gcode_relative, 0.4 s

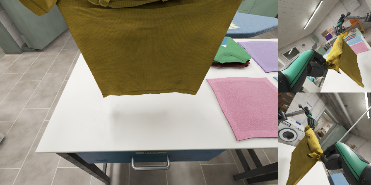R 419 -199 1260, 23 46 -86, 39 76 51, 0, tips 19 51 119, 21 62 127, 4 53 123, -13 52 122, -28 55 109. L 417 201 1261, 25 -46 -85, -39 76 -52, 0, tips 18 -51 119, 20 -62 127, 3 -53 124, -13 -52 122, -27 -53 110. Base. Head 0 42. Camera 141 0 1281, 65 0 -76, 0 -100 0

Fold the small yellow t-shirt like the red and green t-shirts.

T1 G91 G1 X-16.1 Y0.6 Z14.1 A0.7 B-0.4 C-0.8 S0.0
T1 M100 (middle) 0.0 -1.3 0.0
T1 M100 (ring) 0.0 -0.9 0.0
T1 M100 (little) -0.1 -1.0 0.0
T2 G91 G1 X-16.6 Y-0.1 Z13.8 A-0.5 B-0.1 C0.7 S0.0
